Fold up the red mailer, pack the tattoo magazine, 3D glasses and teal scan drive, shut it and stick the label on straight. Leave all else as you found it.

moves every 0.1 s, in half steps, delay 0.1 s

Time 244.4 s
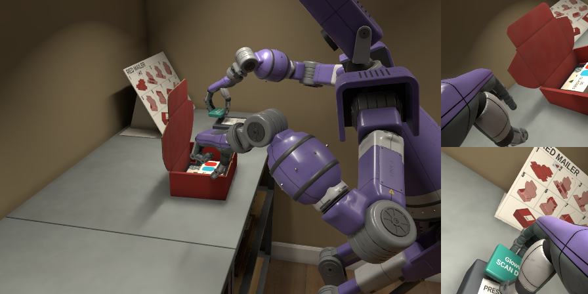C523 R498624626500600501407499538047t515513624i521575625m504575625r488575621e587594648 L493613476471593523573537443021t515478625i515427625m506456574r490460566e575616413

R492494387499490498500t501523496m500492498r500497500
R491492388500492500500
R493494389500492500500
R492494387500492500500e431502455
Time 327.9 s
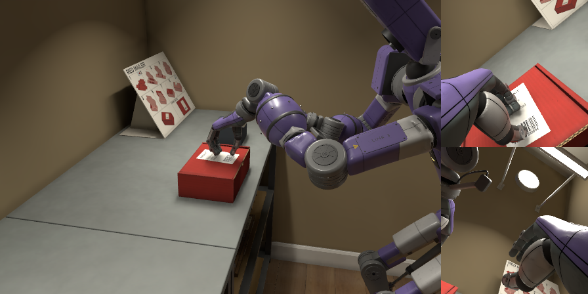C523 R536614578407534513468406514029t515525625i521569626m504569626r487570622e639639623 L505627542496600502594504467027t516474625i521432625m504432625r488432622e563608471

L487454423t499503500i500496500m500496500r500496500
L483462411i500498500m500497500r500497500e503482435
L483464409t500505500i500495500m500495500r500495500e506480436
L483462409t500502500i500498500m500498500r500498500e509480439
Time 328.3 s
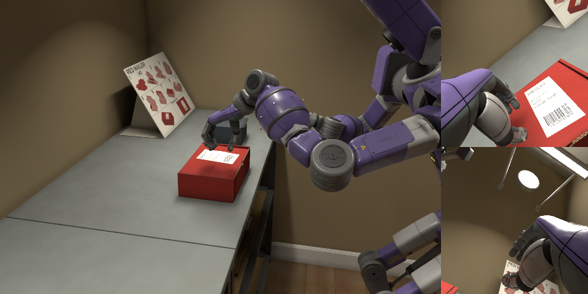C523 R536614578407534513468406514029t515525625i521569626m504569626r487570622e639639623 L501617524495600502594505467035t515478625i521429625m504428625r488428622e564604458

L481462405t500505500i500495500m500495500r500495500
L481464405t500502500i500498500m500498500r500498500
L481464405t500506500i500494500m500495500r500494500
L483466415i500496500m500496500
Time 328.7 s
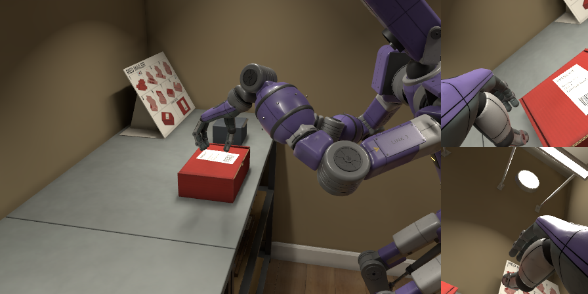C523 R537614578407534513468406514029t515525625i521569626m504570626r487570622e639639623 L497609503495600502594505467044t515482625i521424625m504424625r488423622e567600447

L489478448
hold
L499502498
hold
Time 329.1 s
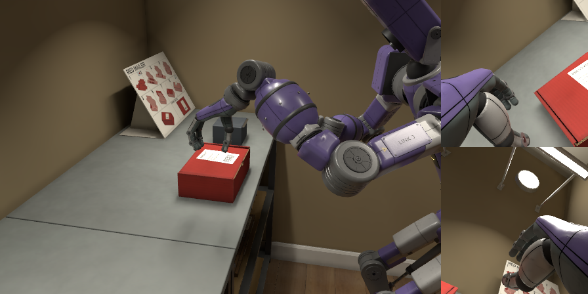C523 R537614578407534513468406514029t515525625i521569626m504570626r487570622e639639623 L496607496496600502594505467050t515486625i521421625m504421625r488420622e567598443

hold
hold
L501500502
hold
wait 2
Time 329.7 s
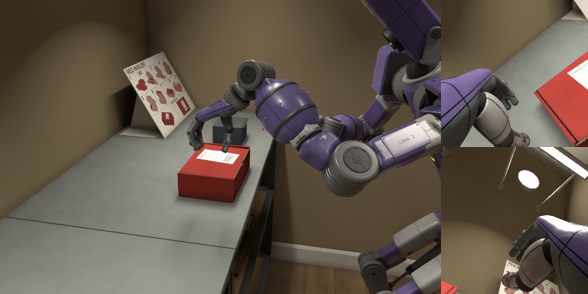C523 R537614578407534513468406514029t515525625i521569626m504570626r487570622e639639623 L496607497496600502594505467050t515486625i521421625m504421625r488420622e568598443

hold
hold
hold
hold
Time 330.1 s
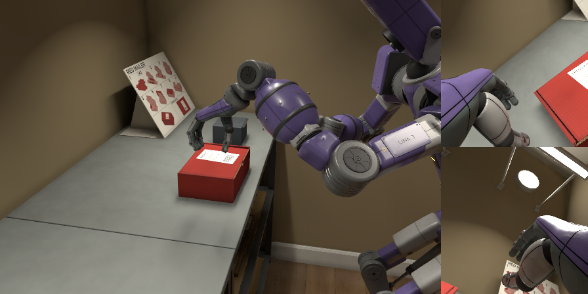C523 R537614578407534513468406514029t515525625i521569626m504570626r487570622e639639623 L496607497496600502594505467050t515486625i521421625m504421625r488420622e568598443

hold
hold
hold
hold
